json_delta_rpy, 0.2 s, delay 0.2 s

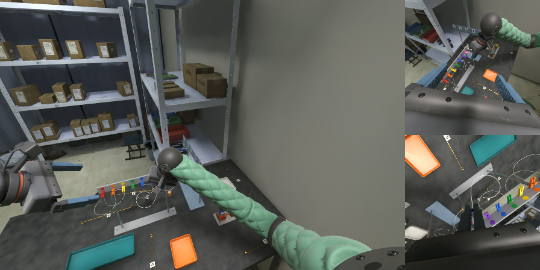R 702 -135 300, 37 20 -91, 34 88 34, 7. L 596 72 522, 39 -72 -58, -92 -26 -29, 110. Camera 143 -43 860, 77 -42 -48, -48 -88 0

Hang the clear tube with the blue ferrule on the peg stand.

{"right": {"position": {"x": 12.7, "y": 13.6, "z": -0.4}, "rotation": {"roll": -6.6, "pitch": 0.0, "yaw": 3.9}, "grip": 0.05}, "left": {"position": {"x": 0.0, "y": 0.2, "z": 0.0}, "rotation": {"roll": -0.1, "pitch": 0.0, "yaw": -0.1}}}
